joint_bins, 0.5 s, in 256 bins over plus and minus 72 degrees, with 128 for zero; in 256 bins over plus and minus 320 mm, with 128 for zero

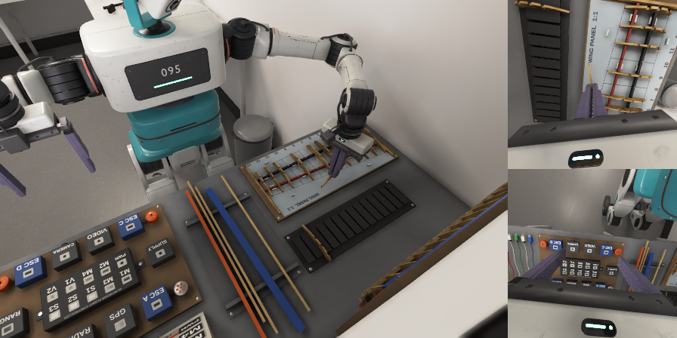R joints 116 79 -77 131 -59 114 -120, 270 -316 1052, 0 0 -100, 0 100 0, 128. L joints 70 66 -67 104 -97 96 -36, 441 356 871, 1 0 -100, -95 -31 -1, 3. Torso joints 314. Base. Camera 799 -117 1535, -56 30 -77, 47 88 1

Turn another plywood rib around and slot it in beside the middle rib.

128 128 128 128 128 128 128 255 121 143 132 152 132 125 220 1 128 128 128 128
